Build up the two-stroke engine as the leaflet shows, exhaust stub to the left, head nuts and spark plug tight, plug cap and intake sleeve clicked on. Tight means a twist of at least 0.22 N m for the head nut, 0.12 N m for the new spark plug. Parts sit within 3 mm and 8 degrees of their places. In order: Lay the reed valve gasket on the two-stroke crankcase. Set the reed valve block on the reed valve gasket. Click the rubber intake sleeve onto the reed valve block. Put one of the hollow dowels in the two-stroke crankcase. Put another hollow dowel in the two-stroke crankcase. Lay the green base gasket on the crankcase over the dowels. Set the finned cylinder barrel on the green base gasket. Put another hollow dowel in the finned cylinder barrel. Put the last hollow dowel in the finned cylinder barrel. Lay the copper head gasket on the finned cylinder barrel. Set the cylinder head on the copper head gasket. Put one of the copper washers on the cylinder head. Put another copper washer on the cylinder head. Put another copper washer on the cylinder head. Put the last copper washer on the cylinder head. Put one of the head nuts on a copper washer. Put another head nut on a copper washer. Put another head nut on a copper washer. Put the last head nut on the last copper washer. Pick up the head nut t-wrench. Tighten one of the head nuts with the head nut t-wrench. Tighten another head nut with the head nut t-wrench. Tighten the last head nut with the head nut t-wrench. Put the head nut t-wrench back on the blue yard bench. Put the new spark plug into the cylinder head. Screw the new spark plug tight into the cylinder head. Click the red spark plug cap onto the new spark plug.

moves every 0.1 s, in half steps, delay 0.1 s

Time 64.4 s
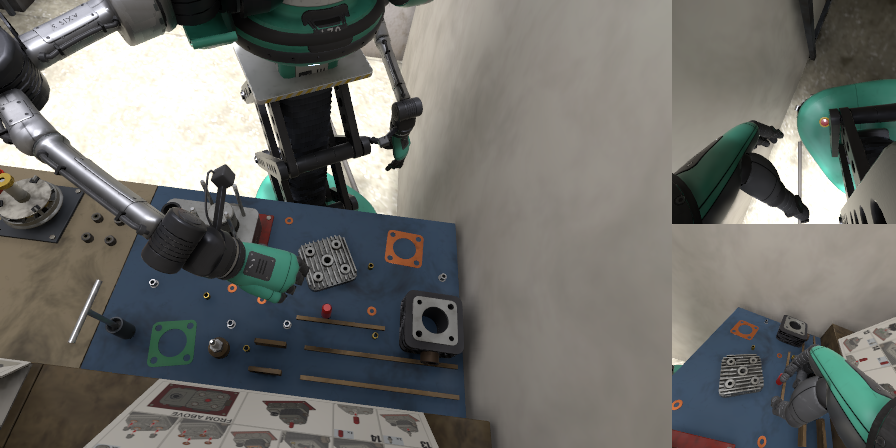C561 R490650302509596528596499472010t516529623i516565624m506544573r490540565l479539558e400589341 L545723436452576544434436540096t515512623i521394624m504394625r487393622l472396602e528632497

R609552433511508495500t500510498i501489498m500500499r500500499l500500499
R607550435511510495500t499500500i499500500m500500501r500500501l500500501e623536451
R601548436508510497500t500508498i500493498m500500499r500500499l500500499e627536466
R585544446506508497500t500495502i499505502m500500501r500500501l500500501e617536480
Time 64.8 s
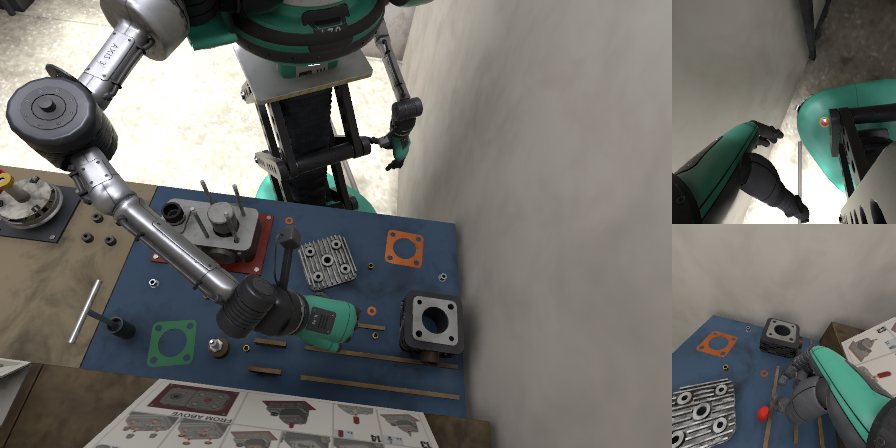C561 R513661289513592537594500466006t515532623i516562624m506543574r490540566l479539559e426597330 L545723436452576544434436540096t515512623i521394624m504394625r487393622l472396602e528632497

R566544460504506497500
R540544473502504498500i499504501
R516542488
R502530496
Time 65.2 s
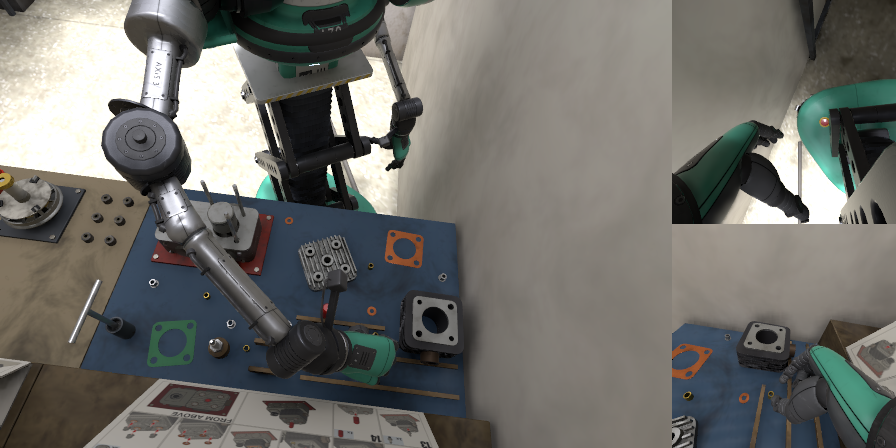C561 R525670282516590541593500464010t515529625i515565625m506543574r490540566l478539559e443604330 L545723436452576544435436540096t515512623i521394624m504394625r487393622l472396602e528632496

R498514498
hold
hold
hold
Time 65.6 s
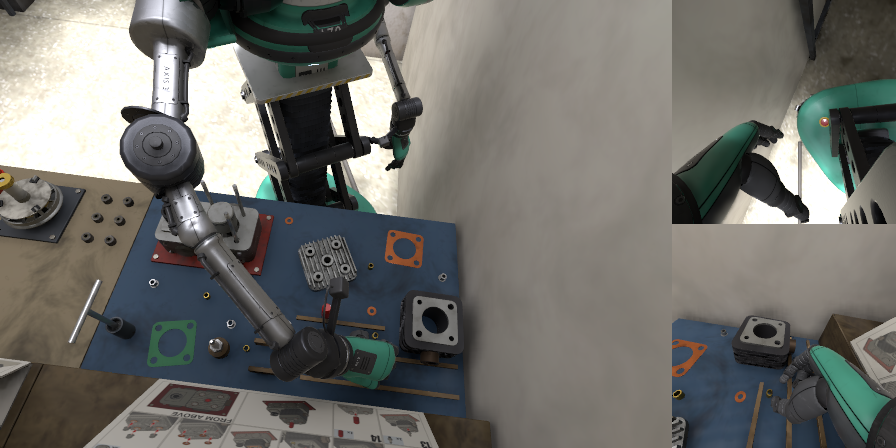C561 R525673281516590540593500463011t515529625i515565625m506544574r490540566l478539559e444605330 L545723436452576544435436540096t515512623i521394624m504394625r487393622l472396602e528632496

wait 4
R505508509
R510520515
R512532518498500500500
R510536515
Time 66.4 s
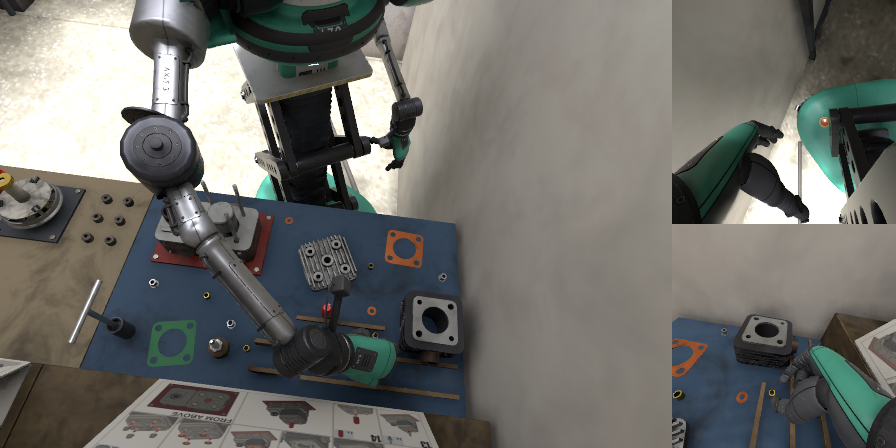C561 R527676283516590540593500463011t515529625i515565625m506544574r490540566l478539559e444606331 L545723436452576544435436540096t515512623i521394624m504394625r487393622l472396602e528632496

R505532511
R502524502500502500500
R500514500
hold
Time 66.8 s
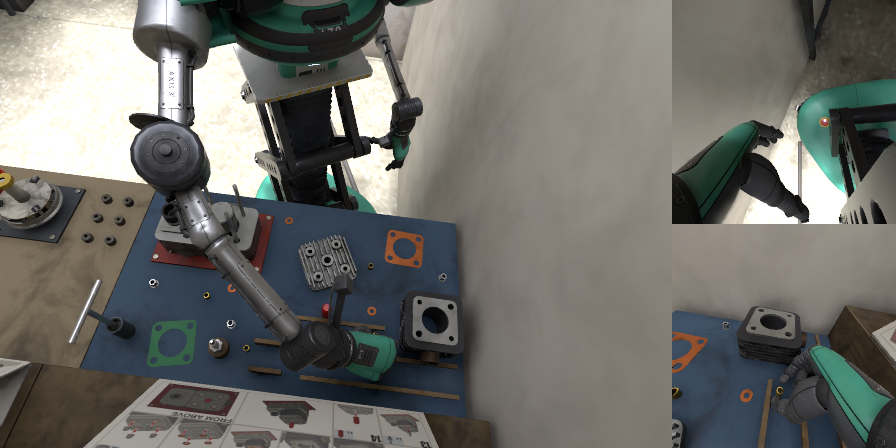C561 R528682285516591539593500463011t515529625i515565625m506544574r490540566l478539559e446609332 L545723436452576544435436540096t515512623i521394624m504394625r487393622l472396602e528632496

hold
Rt500504499i500498500
Rt500506500i501496501
hold
Rt500504500i501495500
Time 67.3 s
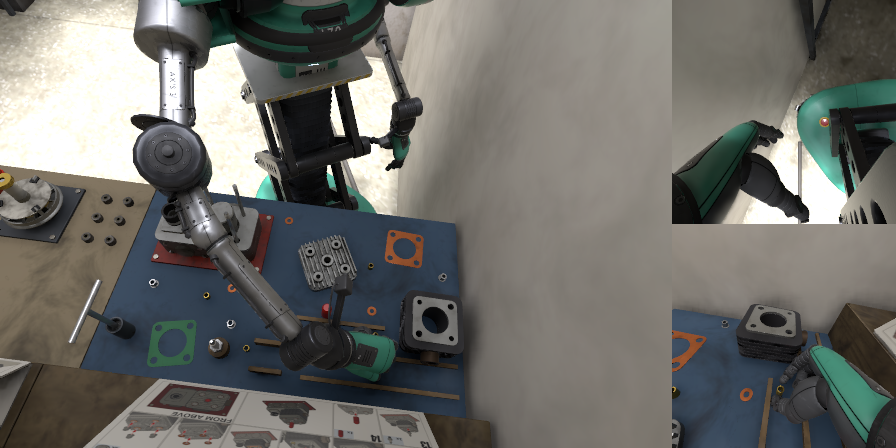C561 R528682285516591539593500462006t515533624i516563626m506544574r490540566l478539559e445609332 L545723436452576544435436540096t515512623i521394624m504394625r487393622l472396602e528632496

Rt499505500i500493500
Rt499505500i500493500
Rt500501499i500497499
Rt501502499i501497498m500500499r500500499l500500499
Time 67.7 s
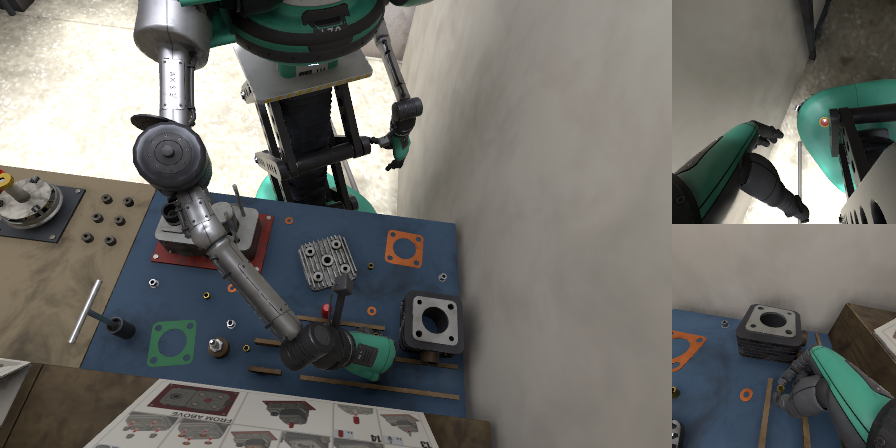C561 R528682285516591539593500462001t515535625i516558627m506544574r490540566l478539559e445609332 L545723436452576544435436540096t515512623i521394624m504394625r487393622l472396602e528632496

Rm500500498r500500498
Rl501500498
Rt500503499m500500498
hold
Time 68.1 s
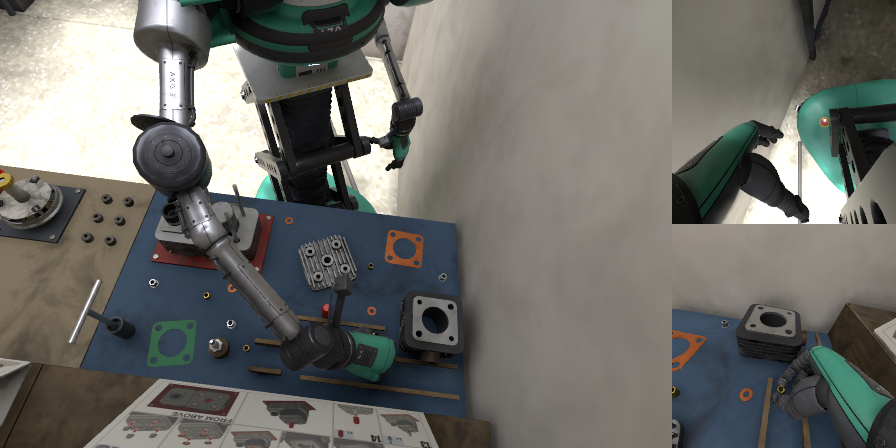C561 R528682285516591539593500462001t515535625i516558626m506544572r490540564l479539558e445609332 L545723436452576544435436540096t515512623i521394624m504394625r487393622l472396602e528632496

hold
R500480500500498500500
R496460503500496500500
R478448513500492500500e455464488
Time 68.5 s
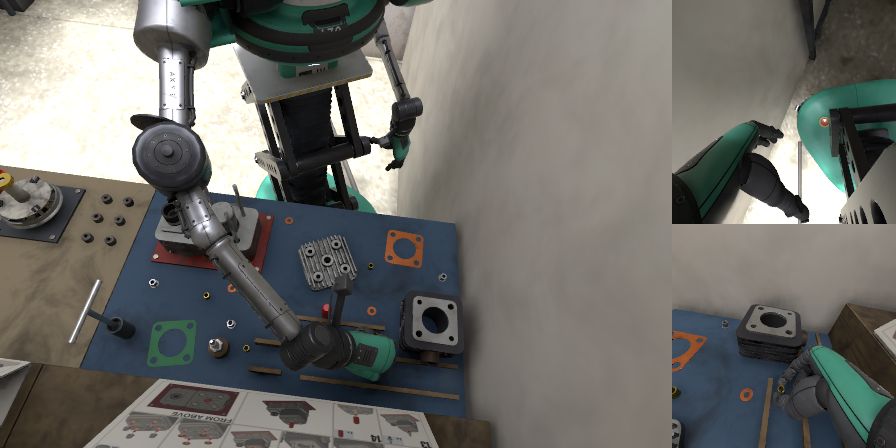C561 R528680285516591539593499463001t515535624i516558626m506544571r490540564l479539558e443607331 L545723436452576544435436540096t515512623i521394624m504394625r487393622l472396602e528632496

R456444527500490500500
R433440540500486500500
R415438554502482500500
R404434560502480500500
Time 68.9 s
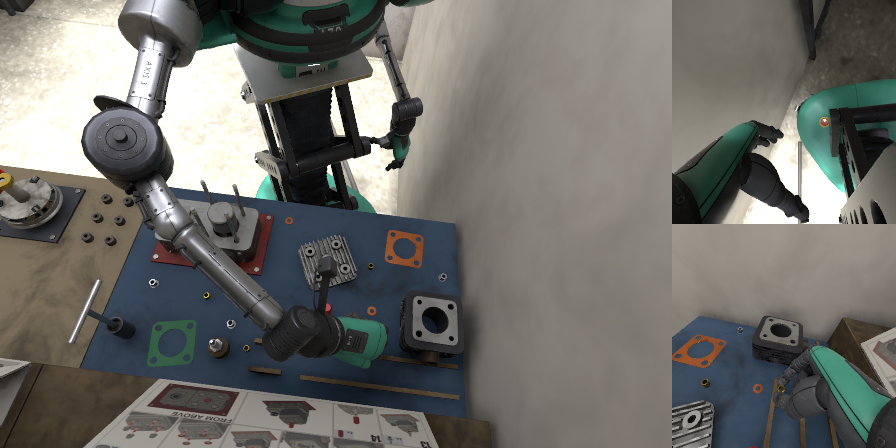C561 R517668292512591539596499471001t515535624i516558626m506544571r490540564l479539558e425599331 L545723436452576544435436540096t515512623i521394624m504394625r487393622l472396602e528632496

R399432564502480500500e396458529
R399432564502478500500
R399432564502478500500
R397432564502478500500
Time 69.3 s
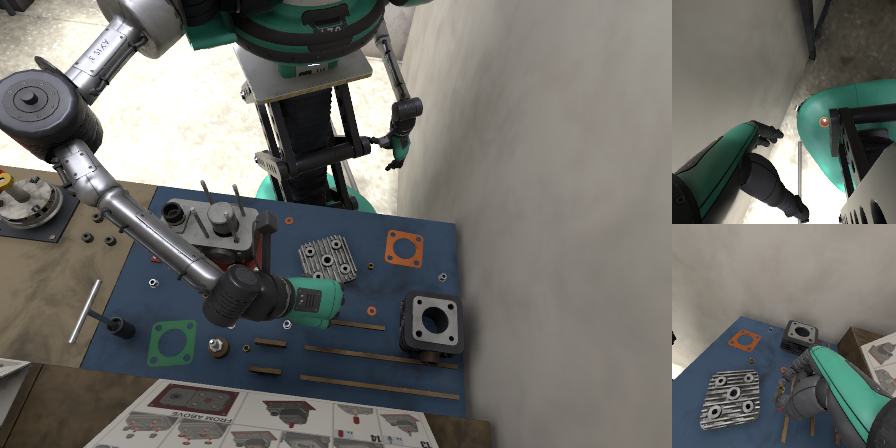C561 R496654305507591540599499485001t515535624i516558626m506544571r490540564l479539557e403591339 L545723436452576544435436540096t515512623i521394624m504394625r487393622l472396602e528632496

R397432564504478500500
R399432564504478500500
R401432562502478502500
R410440557502480502500
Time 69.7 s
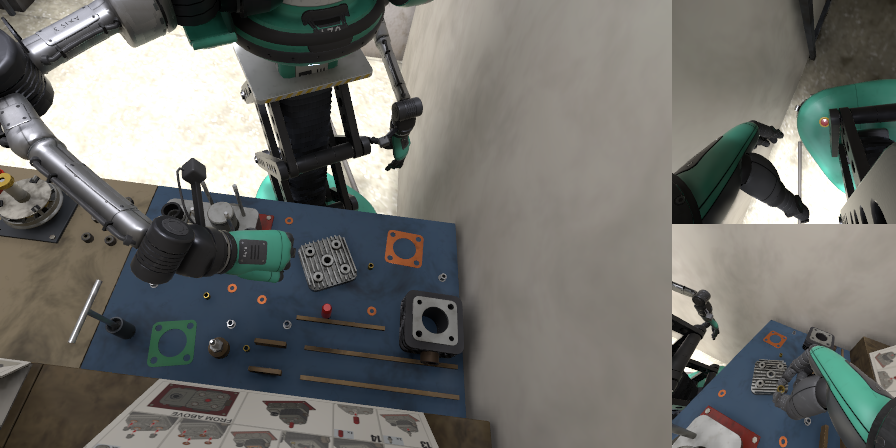C561 R474640318501591541600499500001t515535624i516558626m506544571r490540564l479539557e387586353 L545723436452576544435436540096t515512623i521394624m504394625r487393622l472396602e528632496

R424450547502484500500
R443470535504486500500
R461492525504488500500
R478514513502492500500
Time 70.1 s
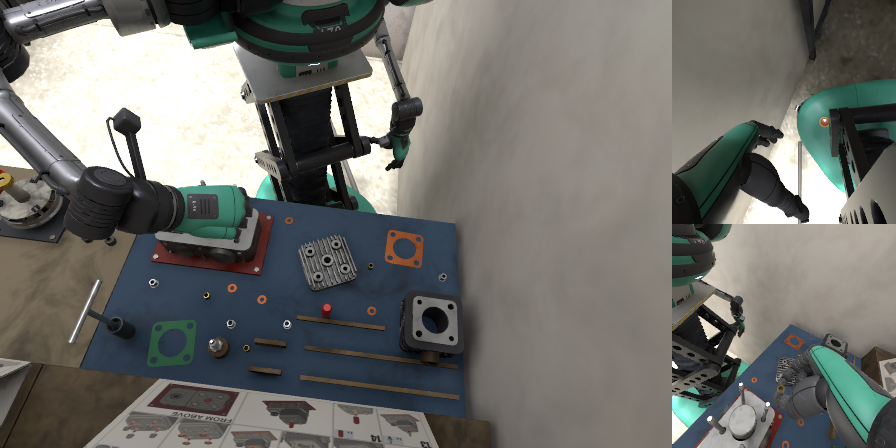C561 R459631328496591541599500511001t515535624i516558626m506544571r490540564l479539557e380584362 L545723436452576544434436540096t515512623i521394624m504394625r487393622l472396602e528632496

R492524503
R498518500502498502500
hold
hold
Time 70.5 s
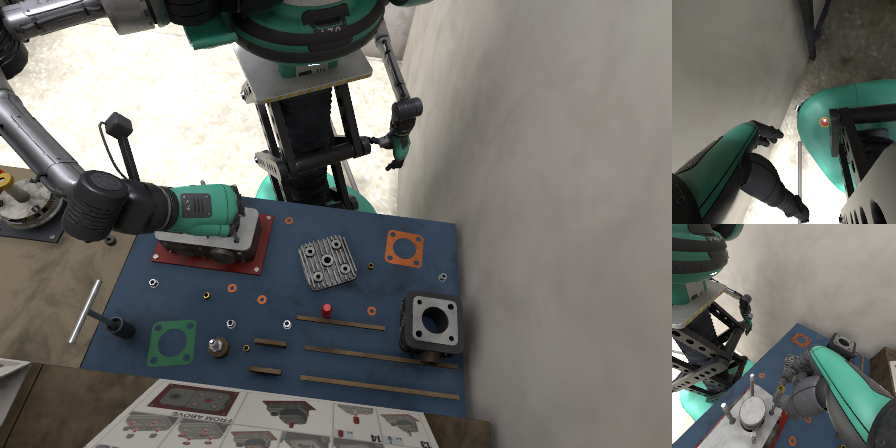C561 R457635329494591542599500514001t515535624i516558626m506544571r490540564l479539557e380584362 L545723436452576544435436540096t515512623i521394624m504394625r487393622l472396602e528632496

hold
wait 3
R500508500
R500516500
R500514500
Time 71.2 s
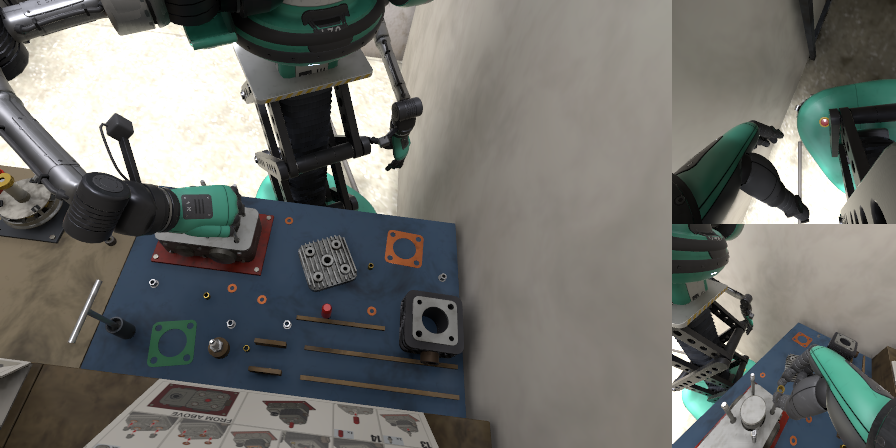C561 R457636329494591542599500514001t515535624i516558626m506544571r490540564l479539557e380585362 L545723436452576544435436540096t515512623i521394624m504394625r487393622l472396602e528632496

R500508500
R500506500
R500506500
R500504500
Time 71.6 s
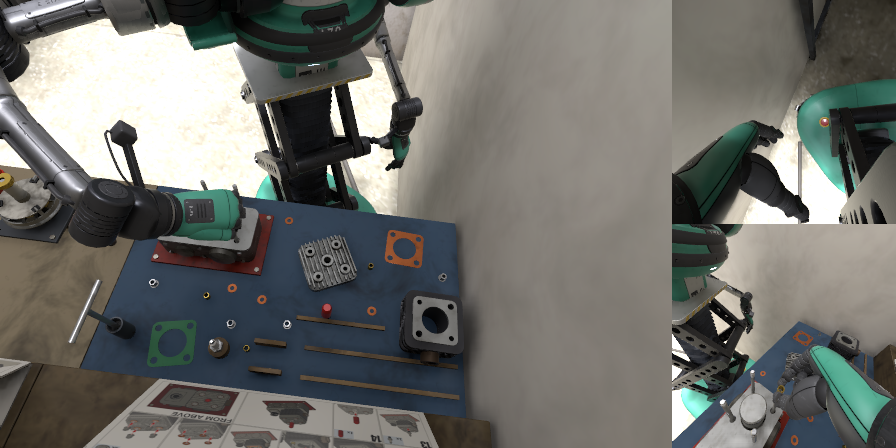C561 R457638329494591542599500514001t515535624i516558626m506544571r490540564l479539557e380585362 L545723436452576544435436540096t515512623i521394624m504394625r487393622l472396602e528632496

hold
hold
R500514500
R500528500
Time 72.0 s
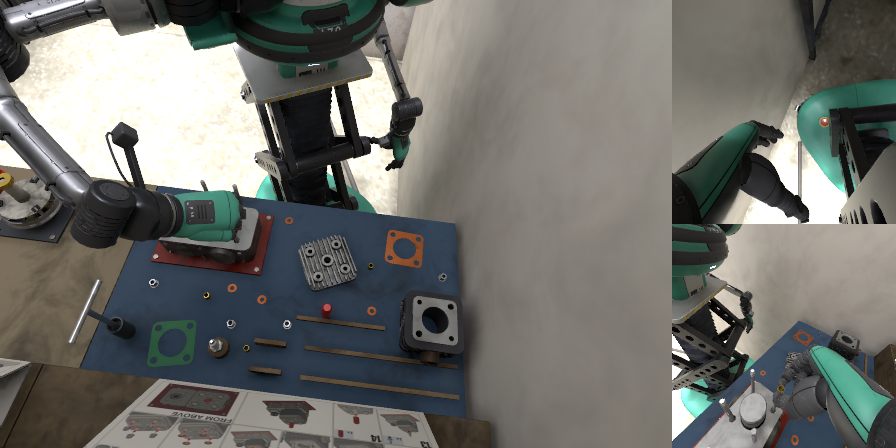C561 R457639329494591542599500514001t515535624i516558626m506544571r490540564l479539557e380585361 L545723436452576544435436540096t515512623i521394624m504394625r487393622l472396602e528632496

R500538500
R500542500
R500546500
R500544500
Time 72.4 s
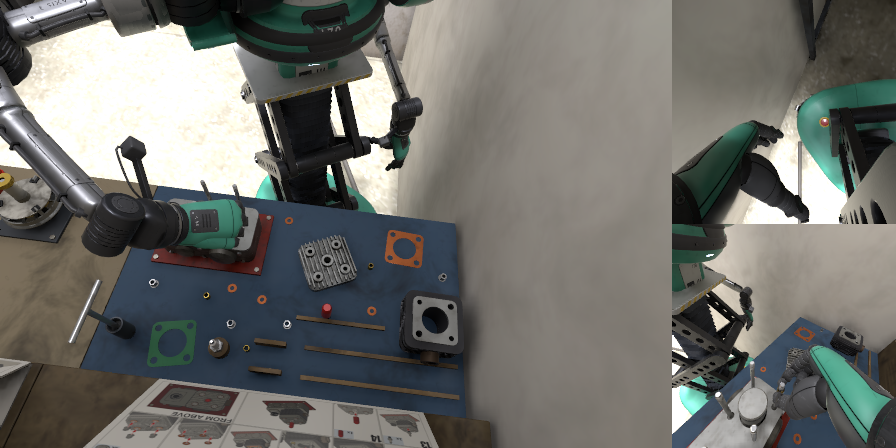C561 R457647329494591542599500514001t515535624i516558626m506544571r490540564l479539557e381586360 L545723436452576544435436540096t515512623i521394624m504394625r487393622l472396602e528632496

R500544502
R500544500
R500544500
R502544500498500498500
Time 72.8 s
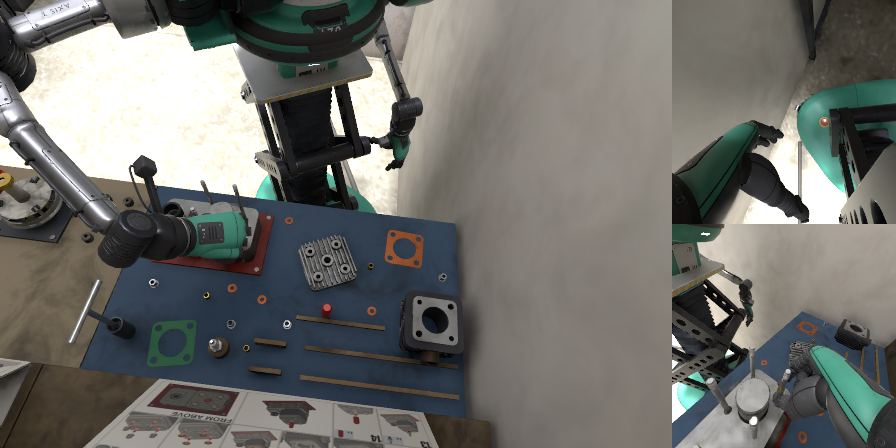C561 R457657329494591542599500514001t515535624i516558626m506544571r490540564l479539557e382588358 L545723436452576544435436540096t515512623i521394624m504394625r487393622l472396602e528632496

R500538500
R500528500e507500489
R500516500
hold
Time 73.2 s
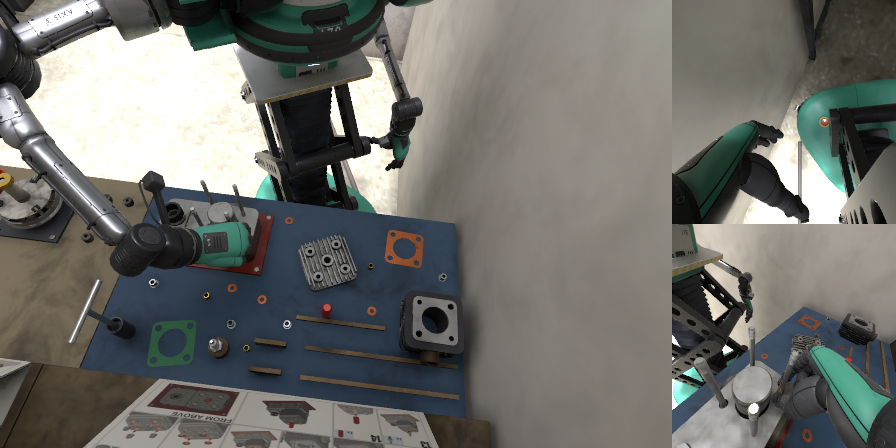C561 R457664329494591542599500514001t515535624i516558626m506544571r490540564l479539557e384589357 L545723436452576544434436540096t515512623i521394624m504394625r487393622l472396602e528632496

R500500502
hold
hold
hold
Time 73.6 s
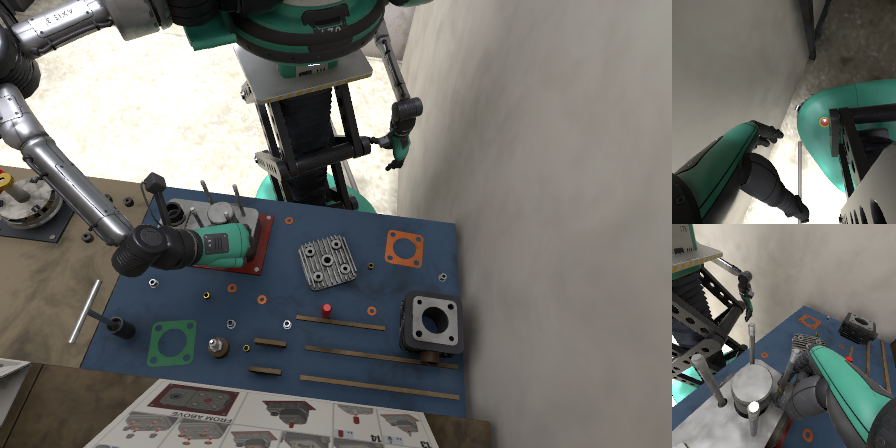C561 R457665329495591541599500514001t515535624i516558626m506544571r490540564l479539557e383589357 L545723436452576544435436540096t515512623i521394624m504394625r487393622l472396602e528632497

Rt501501500i500499500
Rt499500500i500499500
Rt500499500i500501500
Rt500498500i500502500
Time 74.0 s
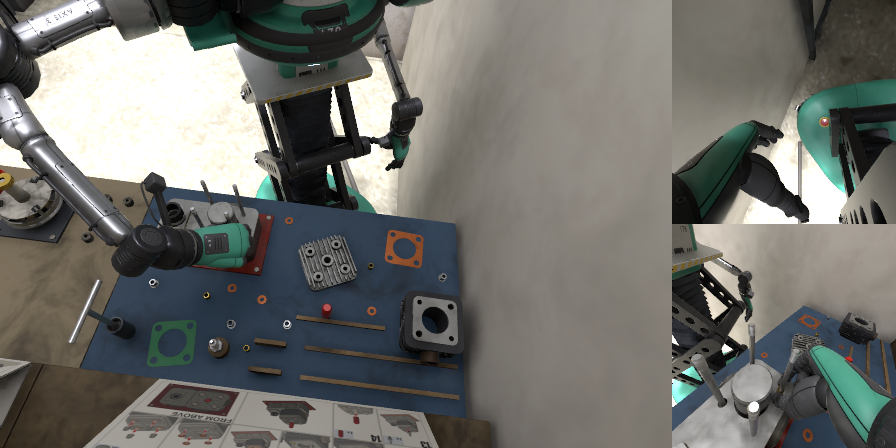C561 R457665329494591541599500514002t515534625i516558626m506544571r490540564l479539557e383589357 L545723436452576544435436540096t515512623i521394624m504394625r487393622l472396602e528632496

Rt501498500i500503500
Rt500497500i499503500
Rt500496500i499505500m500500501r500500501l500500501
Rm500500502
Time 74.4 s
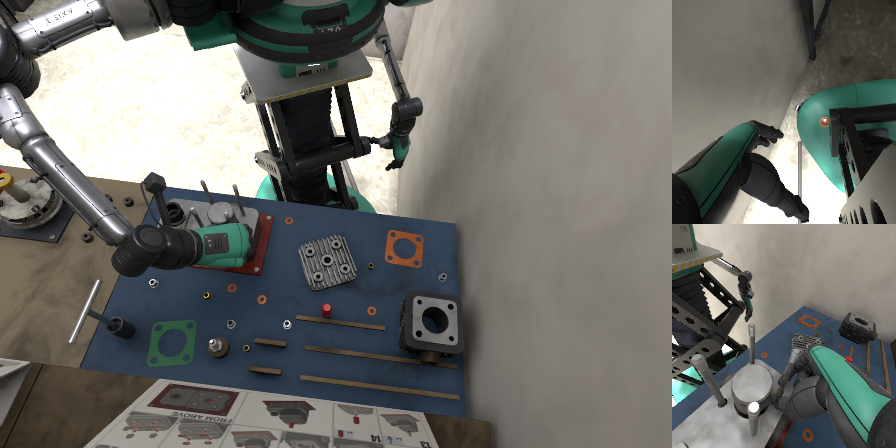C561 R457665329494591541599500514006t515531625i516561626m506544571r490540564l479539558e383589357 L545723436452576544435436540096t515512623i521394624m504394625r487393622l472396602e528632496

Rr500500502l500500502
Rm500500502
hold
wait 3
R500484500
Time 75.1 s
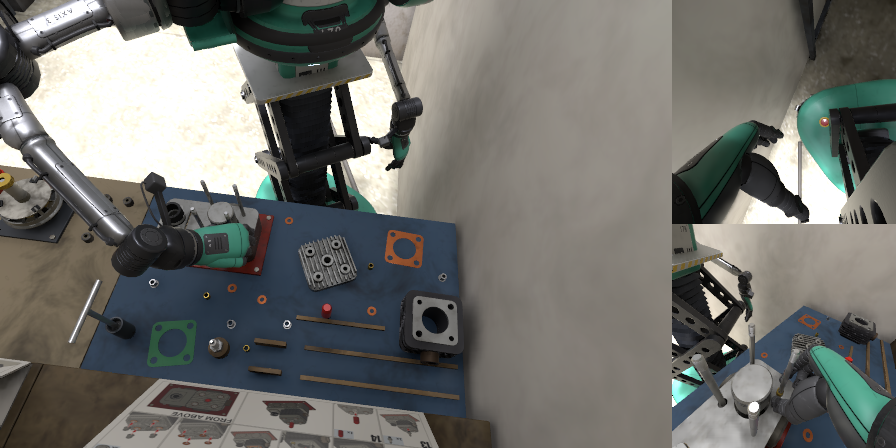C561 R457665329494591541599500514010t515529625i515565626m507544574r490540566l479539560e383589357 L545723436452576544435436540096t515512623i521394624m504394625r487393622l472396602e528632496

R500466500
R500448500
R500436500
R500430498
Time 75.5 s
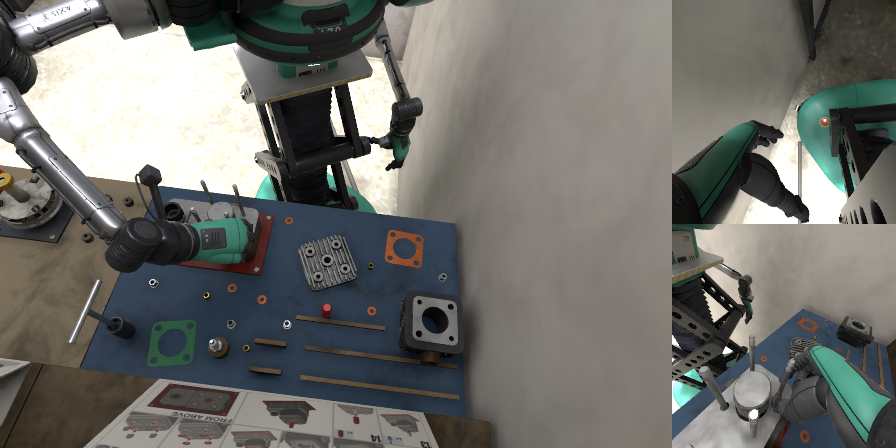C561 R457656329495591541599500514010t515529625i515565626m507544574r490540566l479539560e381587359 L545723436452576544435436540096t515512623i521394624m504394625r487393622l472396602e528632496

R502430500
R500428500
R500426500
R500428500
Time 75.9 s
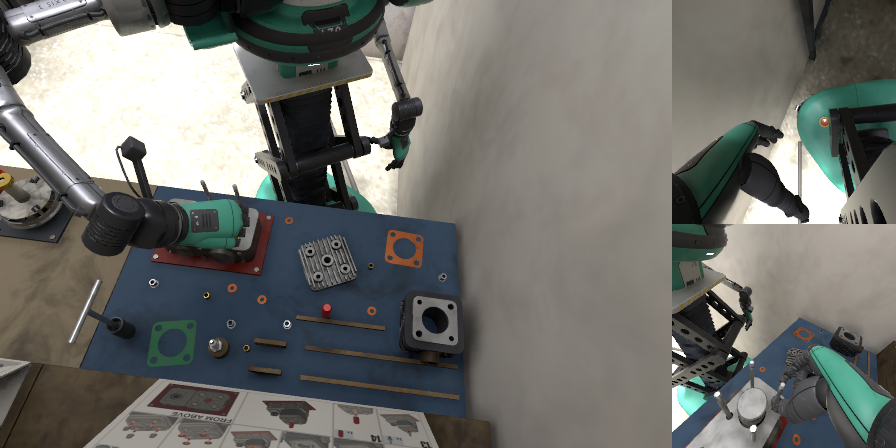C561 R457641329495591541599500514010t515529625i515565626m507544574r490540566l479539560e380585362 L545723436452576544435436540096t515512623i521394624m504394625r487393622l472396602e528632496

R500432500
R500446500
R502464498
R502484498
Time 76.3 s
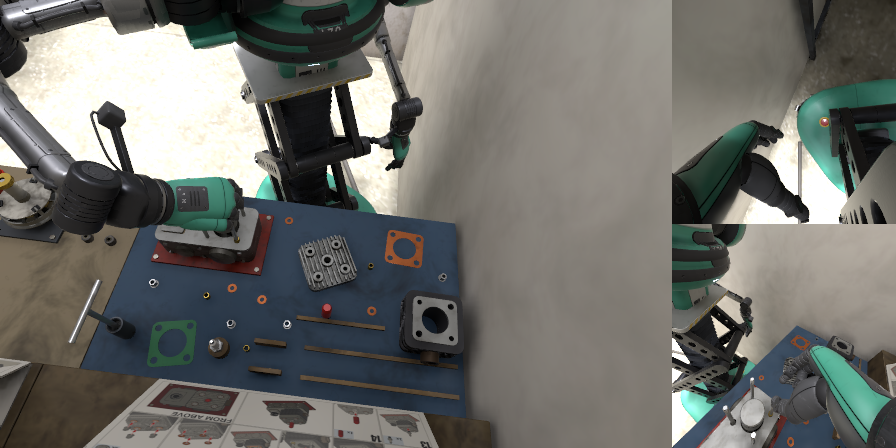C561 R457628329495591541599499514010t515529625i515565626m507544574r490540566l479539560e379584362 L545723436452576544435436540096t515512623i521394624m504394625r487393622l472396602e528632496

R500494500
hold
hold
hold
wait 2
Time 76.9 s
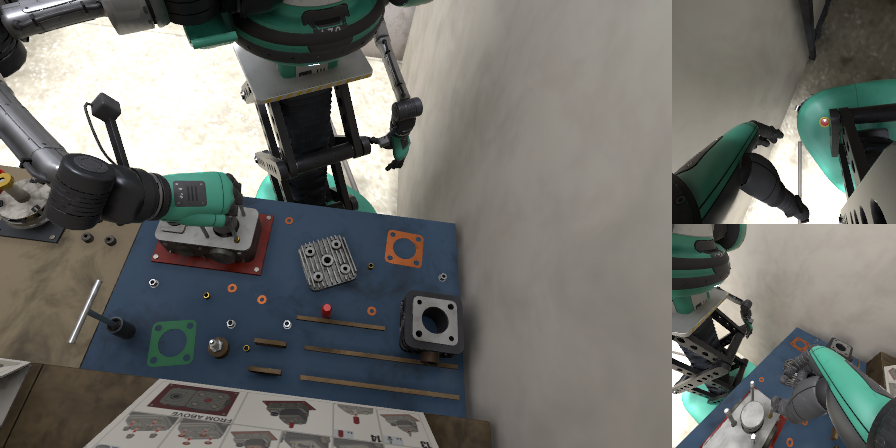C561 R458627329495591541599499514010t515529625i515565626m507544574r490540566l479539560e379584362 L545723436452576544435436540096t515512623i521394624m504394625r487393622l472396602e528632496

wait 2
B496499496
B486497484
R496500503 B472495468
B459493453
R492496513 B449491441
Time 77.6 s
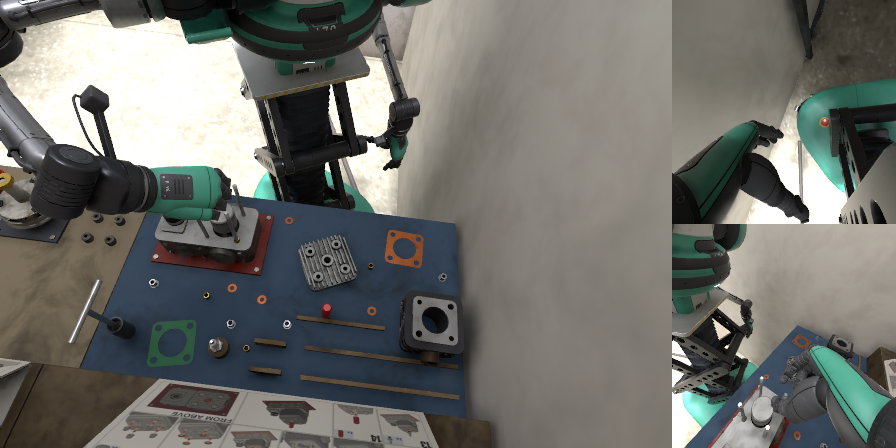C561 R447628336497591542600500507011t515529625i515565626m507544574r490540566l479539560e368584381 L541723438455575547437435543096t515512623i521394624m504394625r487393622l472396602e527632502

B443490435
B442491433
B446491437
B453492445
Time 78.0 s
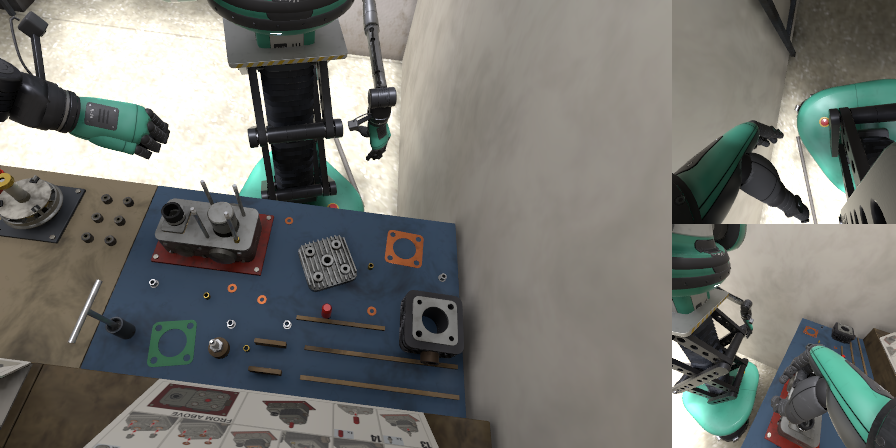C561 R416627369506591541599499488011t515529625i515565626m507544574r490540566l479539560e348584426 L529723450465576554447436555096t515512623i521394624m504394625r487393622l472396602e528632514

B464494458
R503502494502500502500 B478496474
hold
R503502488
